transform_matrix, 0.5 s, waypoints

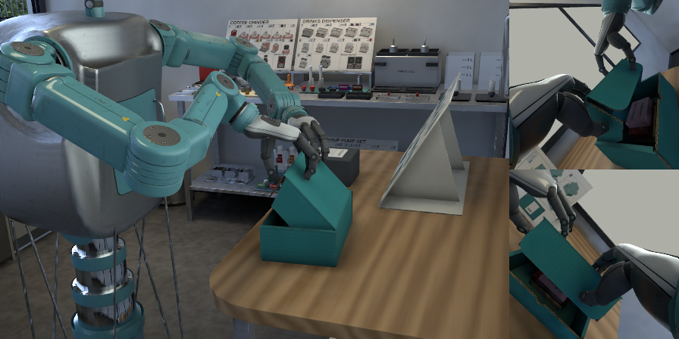R 468 16 159, 19 4 -98, 97 17 20, 48, tips 15 15 125, 21 79 125, 4 79 125. L 485 151 145, 38 -48 -79, -49 62 -62, 47, tips 14 -16 124, 21 -78 126, 4 -79 125. Base. Camera 759 -1071 539, -31 90 -31, 95 31 -5
right matrix: -0.172 0.966 0.195 0.468 0.985 0.168 0.039 0.016 0.005 0.198 -0.980 0.159; gripper: 0.048; thumb: 0.015 0.015 0.125; index: 0.021 0.079 0.125; middle: 0.004 0.079 0.125
left matrix: -0.785 -0.485 0.385 0.485 -0.619 0.618 -0.484 0.151 -0.003 -0.618 -0.786 0.145; gripper: 0.047; thumb: 0.014 -0.016 0.124; index: 0.021 -0.078 0.126; middle: 0.004 -0.079 0.125
base: 0.000 0.000 0.000

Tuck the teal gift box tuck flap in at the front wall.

right matrix: -0.185 0.949 0.256 0.470 0.983 0.178 0.050 0.016 0.002 0.261 -0.965 0.156; gripper: 0.029; thumb: 0.015 0.023 0.124; index: 0.021 0.072 0.125; middle: 0.005 0.075 0.125
left matrix: -0.785 -0.486 0.384 0.486 -0.619 0.618 -0.484 0.150 -0.003 -0.618 -0.786 0.145; gripper: 0.046; thumb: 0.015 -0.018 0.124; index: 0.021 -0.078 0.125; middle: 0.004 -0.079 0.124
